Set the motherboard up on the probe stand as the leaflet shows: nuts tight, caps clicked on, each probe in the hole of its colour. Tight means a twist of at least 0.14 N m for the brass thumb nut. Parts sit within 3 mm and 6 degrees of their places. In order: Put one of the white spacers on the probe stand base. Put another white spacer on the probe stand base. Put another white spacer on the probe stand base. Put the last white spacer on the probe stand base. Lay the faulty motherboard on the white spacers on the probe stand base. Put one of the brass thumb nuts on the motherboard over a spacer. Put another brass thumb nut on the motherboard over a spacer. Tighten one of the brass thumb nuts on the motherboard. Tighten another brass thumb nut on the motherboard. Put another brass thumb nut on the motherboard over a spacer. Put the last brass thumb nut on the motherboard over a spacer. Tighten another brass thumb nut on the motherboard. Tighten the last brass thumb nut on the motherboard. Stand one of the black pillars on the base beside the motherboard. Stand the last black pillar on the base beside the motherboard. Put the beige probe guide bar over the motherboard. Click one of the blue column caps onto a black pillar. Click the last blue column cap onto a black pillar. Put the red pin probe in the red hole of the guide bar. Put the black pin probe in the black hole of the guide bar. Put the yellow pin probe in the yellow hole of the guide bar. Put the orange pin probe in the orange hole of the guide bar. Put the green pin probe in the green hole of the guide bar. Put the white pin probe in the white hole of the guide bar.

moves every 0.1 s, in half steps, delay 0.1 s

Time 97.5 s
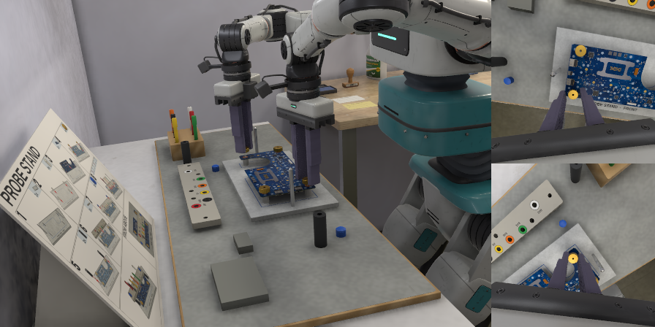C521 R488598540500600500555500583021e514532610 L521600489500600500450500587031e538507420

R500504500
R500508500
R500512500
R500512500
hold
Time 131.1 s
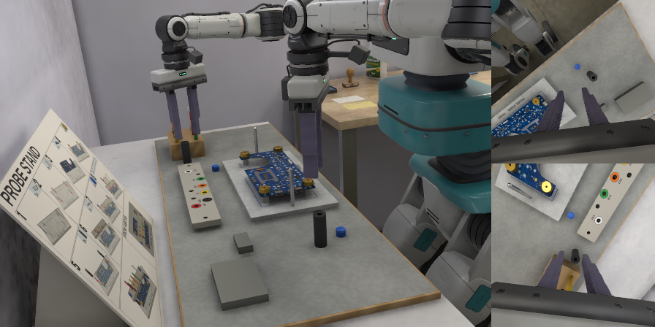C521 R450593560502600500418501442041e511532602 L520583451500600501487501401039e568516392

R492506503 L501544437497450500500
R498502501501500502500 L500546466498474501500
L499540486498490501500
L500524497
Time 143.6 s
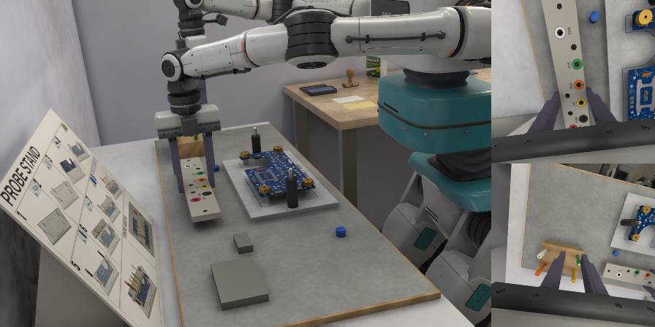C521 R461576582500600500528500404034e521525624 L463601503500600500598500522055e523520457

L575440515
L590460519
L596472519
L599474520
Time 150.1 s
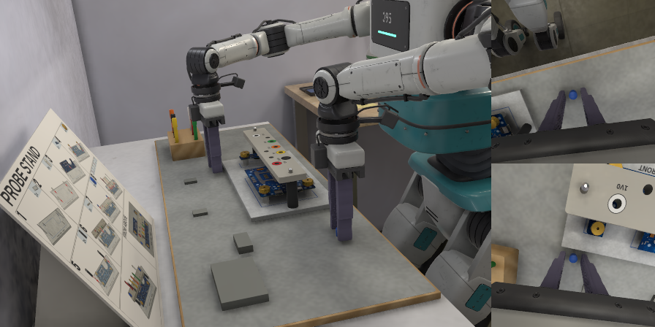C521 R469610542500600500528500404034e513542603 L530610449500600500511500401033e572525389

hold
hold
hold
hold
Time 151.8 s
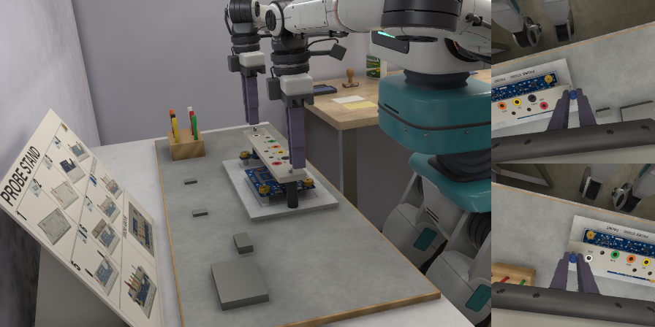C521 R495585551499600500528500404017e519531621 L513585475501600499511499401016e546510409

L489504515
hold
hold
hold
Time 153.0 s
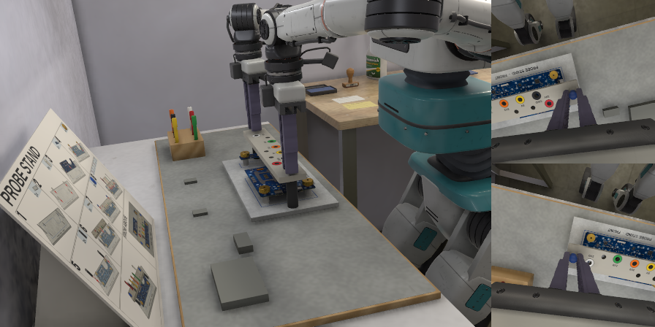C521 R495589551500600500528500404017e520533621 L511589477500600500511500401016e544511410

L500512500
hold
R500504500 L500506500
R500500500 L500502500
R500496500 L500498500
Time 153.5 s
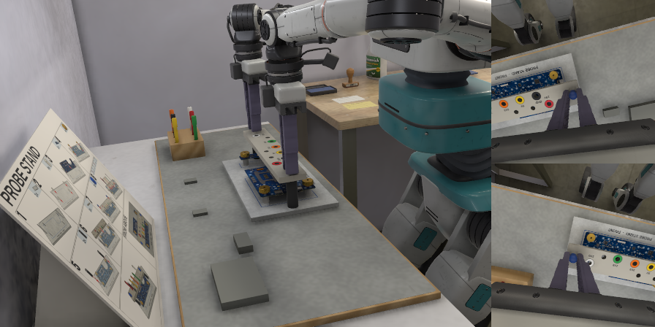C521 R495589551500600500528500404017e520533621 L512589477500600500511500401016e544511410

R500494500 L500494500
R500492500
hold
hold
R500500500 L500500500
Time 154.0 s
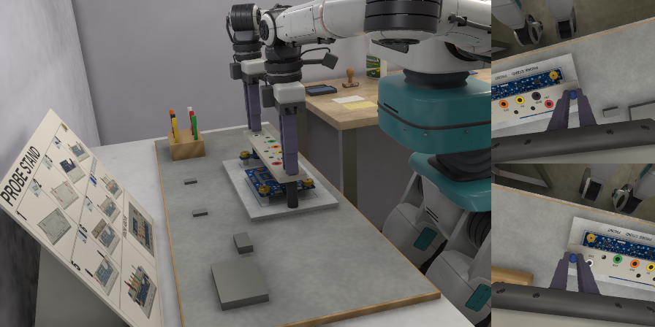C521 R495589551500600500528500404017e520533621 L512589477500600500511500401016e544511410

hold
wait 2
R502500499500500500517 L500500500500500500518
hold
hold
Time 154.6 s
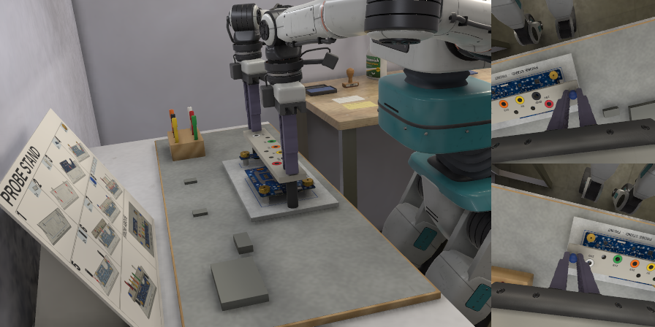C521 R495589551500600500528500404017e520533621 L512589477500600500511500401016e544511410

hold
R501488502 L502490499
R500460503 L500468500
R485442513500502500491 L502450489
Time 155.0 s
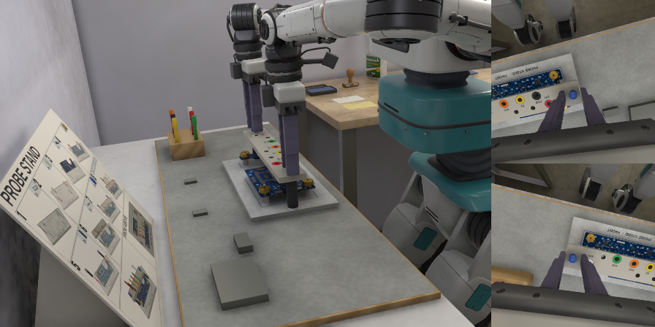C521 R496587551500600500528500404034e520532621 L512587477500600500511500401034e545510410

R454452539500506500500 L510450456
R424472563500508500500 L517462425
R410490573500510500500 L522476408
R404498579501512502500 L523486396e582516440
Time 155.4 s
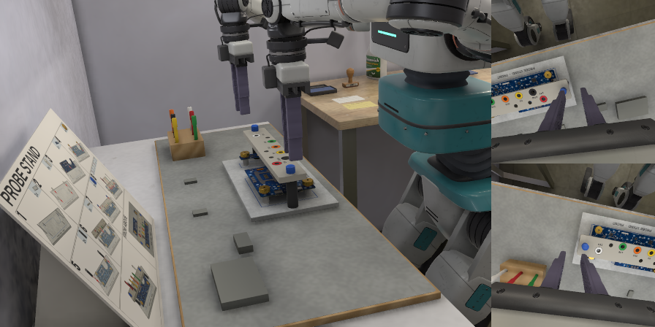C521 R484578561500600499524499403028e521529624 L514578465500600500511500401034e557510400

R403500581501512502500 L524490394e586516448
R403500581501512502500 L525490395
R406500578501510502500 L524490401
R419504569502508503500 L519494414
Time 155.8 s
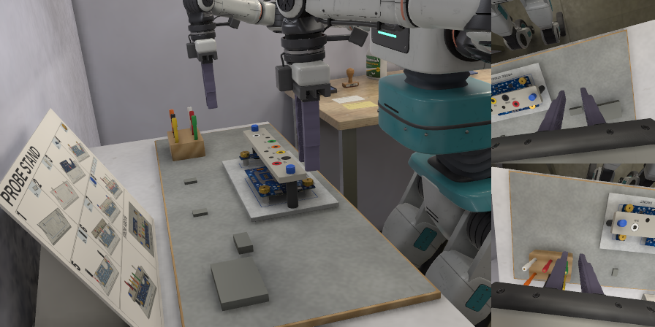C521 R463578578501600499515499401025e520528623 L519575442500600501511501401034e575515389

R444514548502506503500 L512502439
R466518528502504503500e492496489 L507508465
R484512512 L502506486
hold
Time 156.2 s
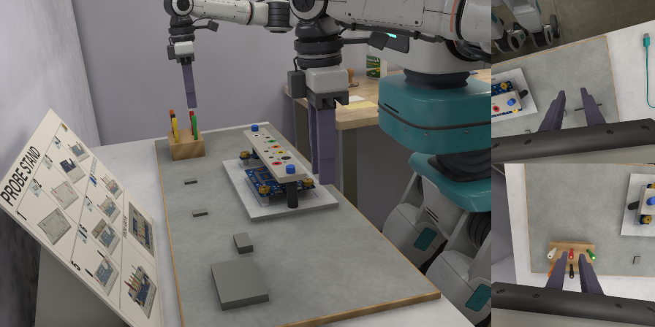C521 R453580588501600499511499401025e519527620 L521576431500600500511500401034e582518387

hold
R500518500
R498534501
R498538501
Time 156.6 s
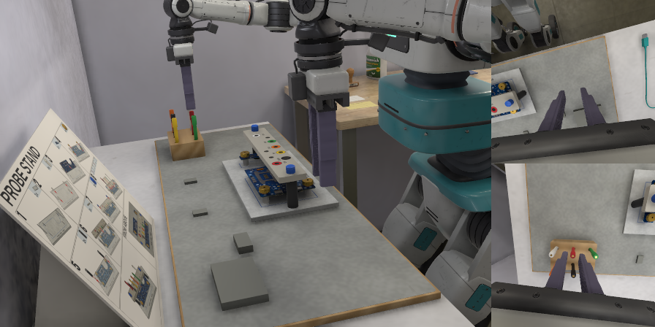C521 R453583588500600500511500401025e519529621 L522576431500600500511500401034e581518387

R500532500
R500520500
hold
hold
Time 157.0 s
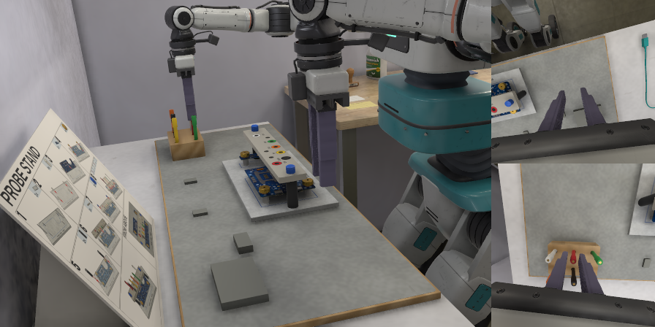C521 R452589588500600500511500401025e519531621 L521576431500600500511500401034e581518387

hold
R500500500500500500475
hold
hold
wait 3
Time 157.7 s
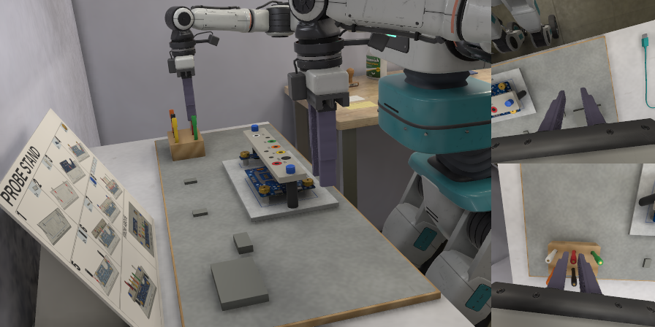C521 R452588588500600500511500401012e519531621 L521576431500600500511500401034e581518387

hold
hold
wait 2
R500478503
R500452503
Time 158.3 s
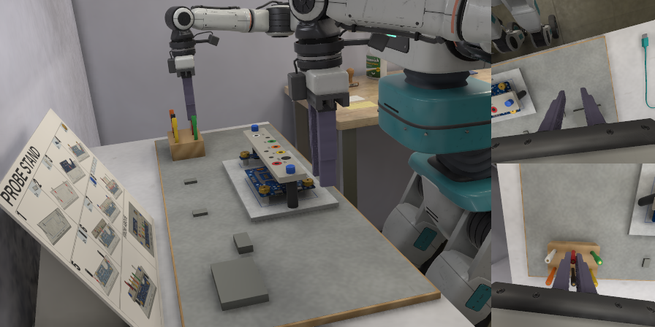C521 R452587588500600499511499401012e519531621 L521576431500600500511500401034e581518387

R500430500
R500418500
R500406500e495448484
R502400493
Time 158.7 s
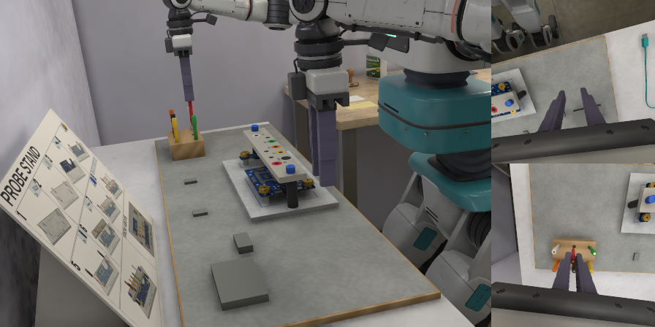C521 R452570588500600500511500401011e518523619 L521576431500600500511500401034e581518387

R516418468e500446483
R534446441e501452487
R546474420e500468490
R552492408e503472490
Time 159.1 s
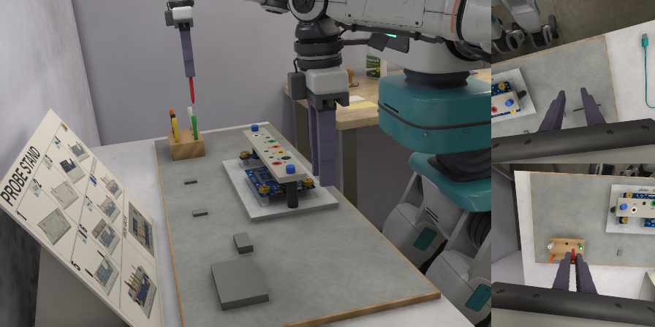C521 R459557577499600500511501401011e519513616 L522576431500600500511500401034e581518387

R554500404e497480482
R554502404e492488476
R554502404e488494469
R554500404499500498500
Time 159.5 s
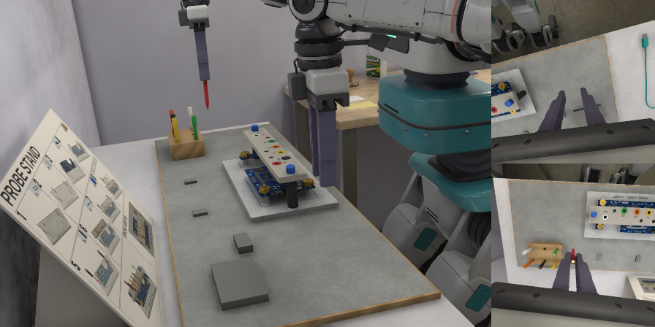C521 R470557556499600501511501401011e517509611 L521575431500600500511500401034e581518387

R554500404
R552500405
R552500405
R554500404e491486440
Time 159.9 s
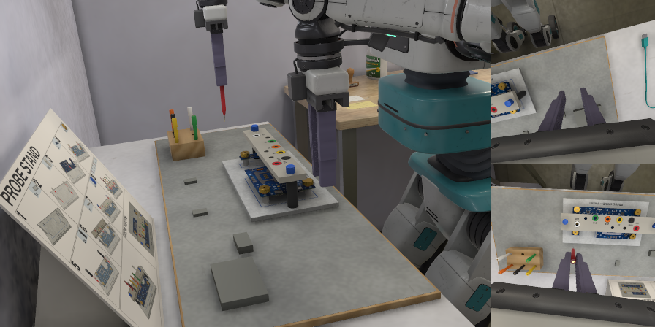C521 R482557534500600500511501401011e514508600 L521576431500600500511500401034e581518387

R554500404e493484436
R552500405e495488432
R552500405e497490425
R553500407e502492424
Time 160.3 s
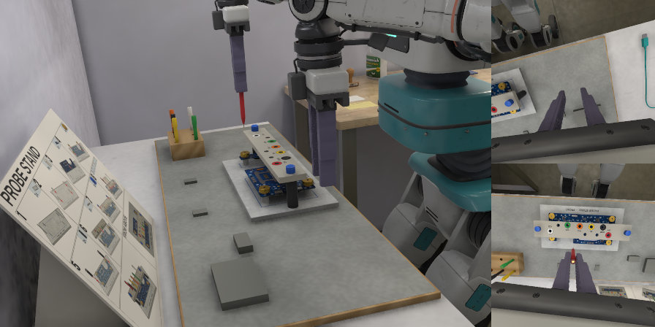C521 R493557513500600501511501401011e513505584 L521576431500600500511500401034e581518387

R554498404e507492421
R550502409e510494421
R540518426e509502437
R530536449
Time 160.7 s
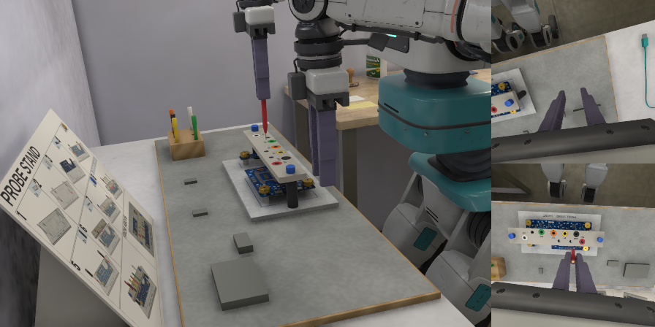C521 R504558494500600501511501401011e514504567 L522576431500600500511500401034e581518387

R516544474
R504540492
R500522500
R498506501
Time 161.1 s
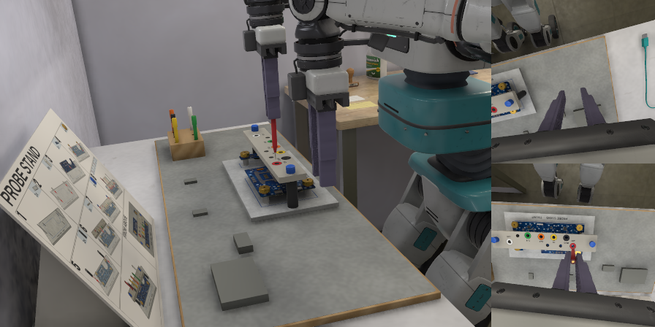C521 R506566491500600500511500401011e513508565 L521576431500600500511500401034e581518387

hold
R500500500
R500502500
R501512502
R504522502
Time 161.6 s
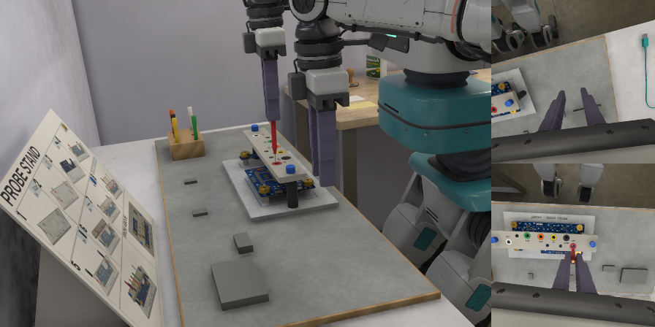C521 R506567491500600500511500401011e513508565 L522576431500600500511500401034e581518387

R503532500
R500540500
R500544500
R500540500
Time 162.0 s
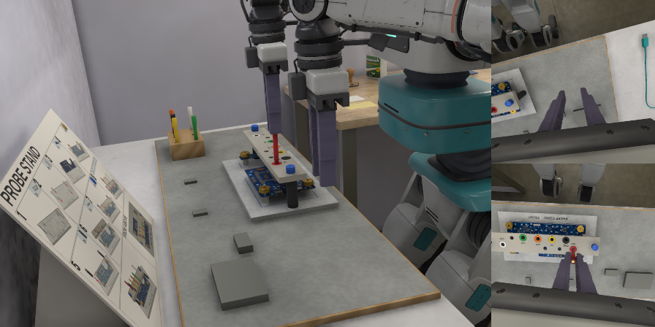C521 R506575491500600500511500401011e512513566 L521576431500600500511500401034e581518387

R501532502
R500520500
R500510500
hold
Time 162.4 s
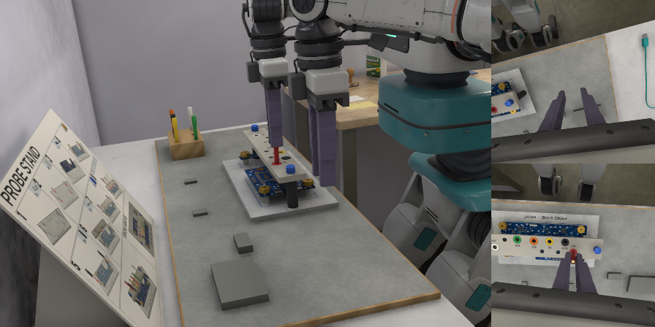C521 R506580491500600500511500401011e511515566 L521576431500600500511500401034e581518387

hold
R500502500500500500514
hold
hold
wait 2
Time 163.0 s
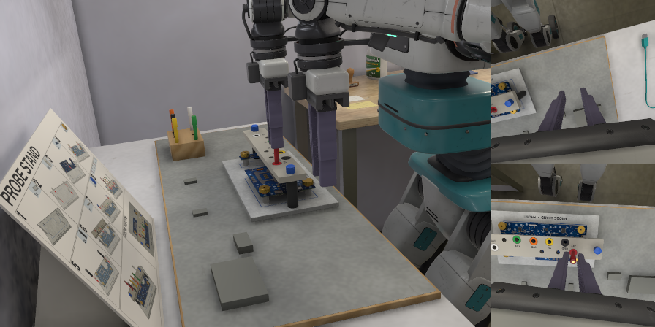C521 R506580491500600500511500401025e511516566 L521576431500600500511500401034e581518387

R500498500
R500484500e503486500
R500456500e506472498
R487444519e503470515
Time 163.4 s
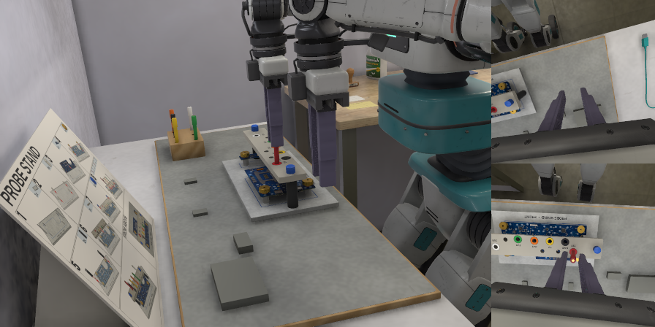C521 R506576491500600500511500401025e512513566 L521576431500600500511500401034e581518387

R462452553
R440470584
R429488599
R425498604
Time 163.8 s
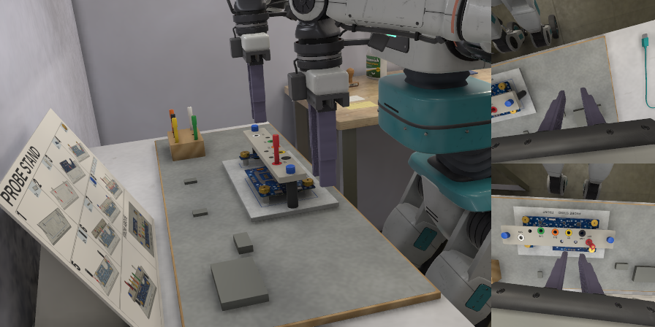C521 R495569507500600499511500401025e511511580 L521576431500600500511500401034e581518387

R425500604e503506582
R425500604e506502570
R425500604e509506567
R425500604e510508557
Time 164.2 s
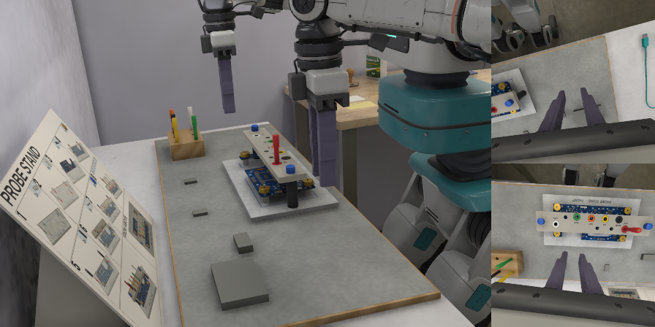C521 R478569530500600499511499401025e512512597 L521576431500600500511500401034e581518387

R425500604e510506547
R425502604e509508540
R425500604e508506531
R425500604e504506519
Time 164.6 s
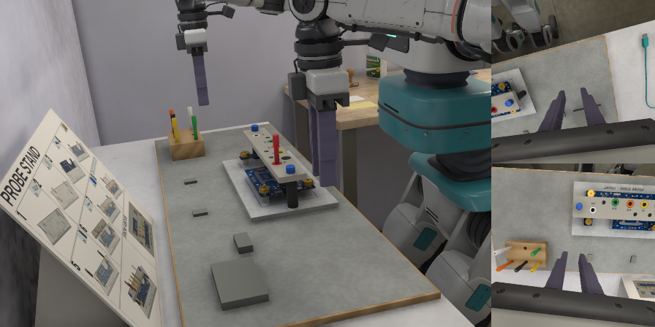C521 R462569553500600499511499401025e514514606 L521576431500600500511500401034e581518387

R425500604e503504510
R425502604e498502497
R424500603e496500481
R436512586
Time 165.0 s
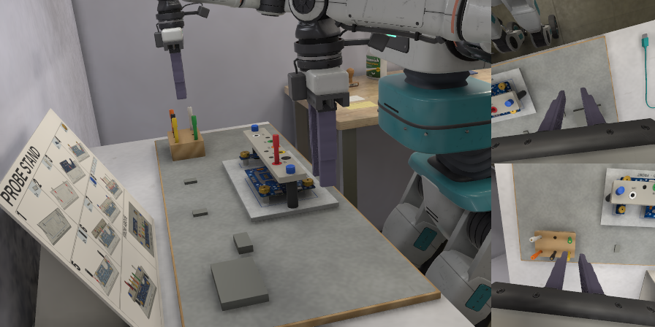C521 R446569577501600499511499401025e514515605 L522576431500600500511500401034e581518387

R457536556
R476550528
R489550508
R496536501
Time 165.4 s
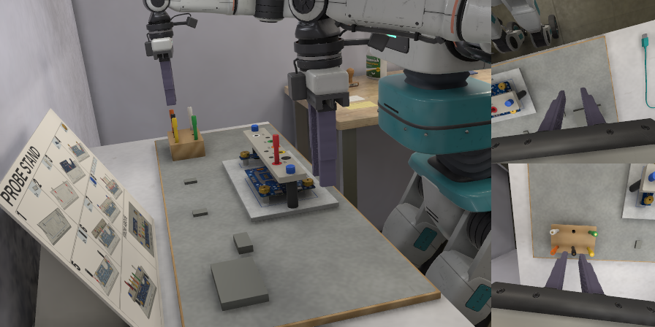C521 R440578585500600500511500401025e512520603 L521576431500600500511500401034e581518387

hold
hold
R502500499
hold
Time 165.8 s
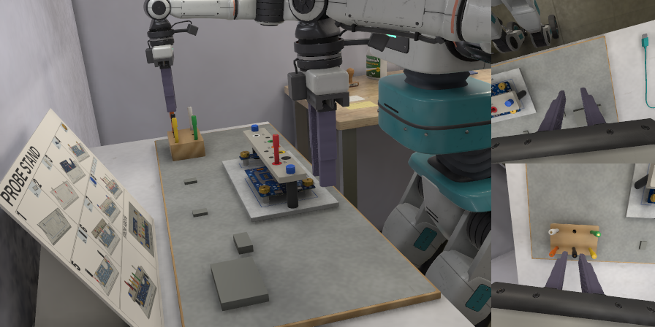C521 R440580585500600500511500401025e512521604 L521576431500600500511500401034e581518387

hold
R500516497
R501534494
R500538497
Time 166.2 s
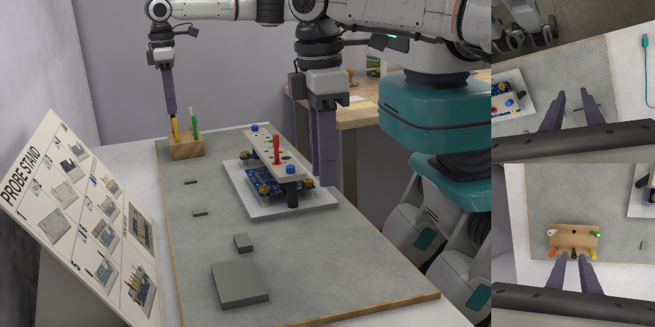C521 R440584584500600500511500401025e512523604 L522576431500600500511500401034e581518387

R500532500
R500520500
hold
hold
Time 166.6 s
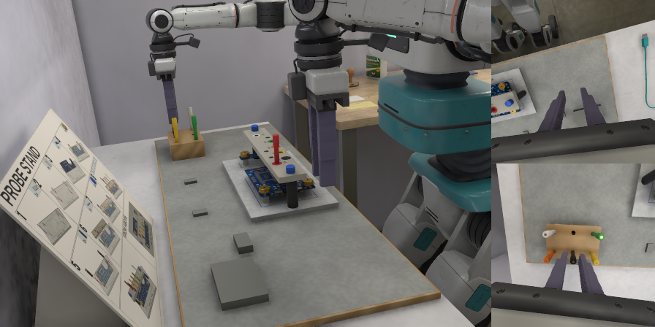C521 R440588584500600500511500401025e512525605 L521576431500600500511500401034e581518387

R500500500500500500475
hold
hold
hold
hold
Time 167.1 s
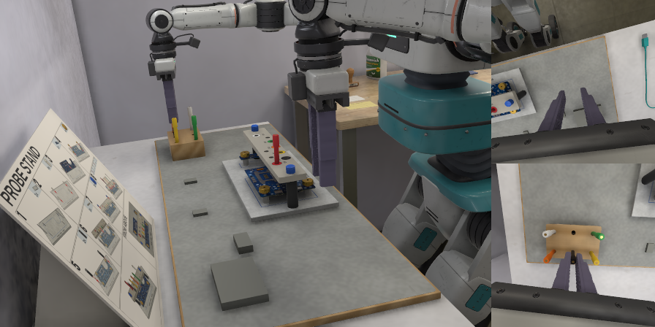C521 R440588584500600500511500401012e512525605 L521576431500600500511500401034e581518387

hold
R500478500
R500454500
R502434499
R502424499
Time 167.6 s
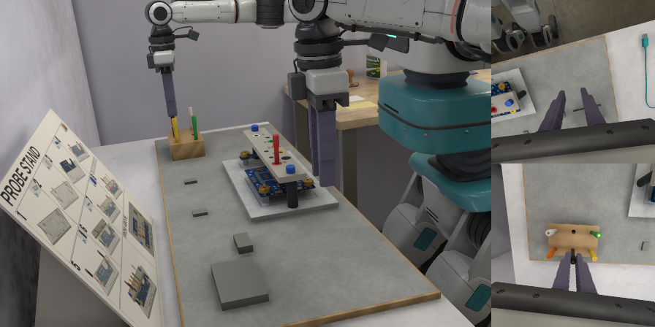C521 R440580584500600500511500401012e512521604 L522576431500600500511500401034e581518387

R500410497e499450471
R507402492
R525416470500498500500
R546442447
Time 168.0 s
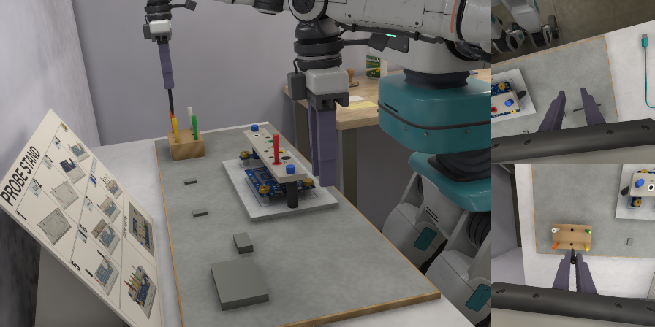C521 R442560581500600500512500401012e513511600 L522576431500600500511500401034e581518387

R558470430500496500500
R567490422499494498500e510492527
R570502417e507494517
R570502417499496498500
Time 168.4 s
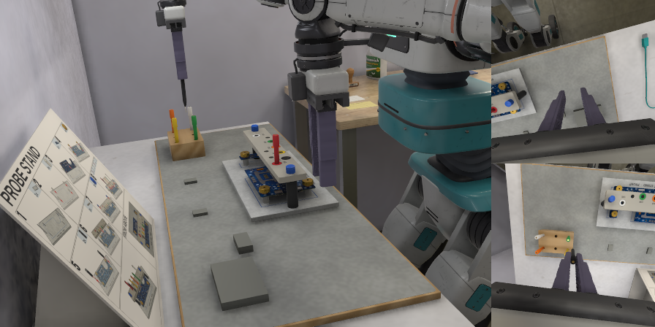C521 R456557565499600501515501401012e516509607 L522576431500600500511500401034e581518387

R570500417499494498500
R570500417498494497500
R569502415498496497500
R569502415499496498500
